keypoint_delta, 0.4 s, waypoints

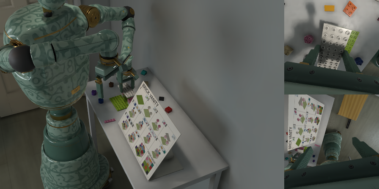R -111 790 1004, 0 100 0, -56 0 -83, 110. L -71 1203 1516, 1 100 2, -87 2 -48, 63. Base. Camera 1302, 1 63 77, 100 -2 0

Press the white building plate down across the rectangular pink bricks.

R500500500 L493519509508500506491500496 B500500500
